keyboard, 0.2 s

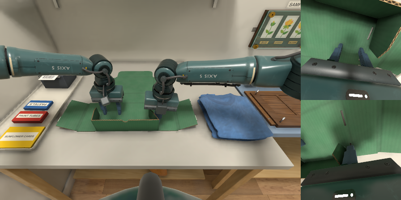R 26 411 346, -10 99 0, 99 10 -1, 0. L -159 419 396, 0 100 0, -100 0 0, 50. Base. Head 0 42. Camera 433, 0 67 74, 100 0 0

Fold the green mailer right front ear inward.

R> a25 f1 s11 j2
